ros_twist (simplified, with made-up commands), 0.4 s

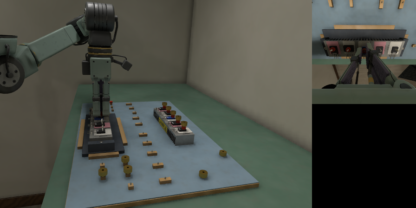R 454 -216 86, -1 0 -100, -37 -93 0, 9. Base. Camera 214 -783 292, 58 76 -29, 80 -60 5

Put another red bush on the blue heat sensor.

twist: {linear: {x: 0.000, y: 0.000, z: -0.017}, angular: {x: 0.00, y: 0.00, z: 0.00}}
gripper: {position: 0.007}
cmd_vel: {linear: {x: 0.000, y: 0.000}, angular: {z: 0.000}}
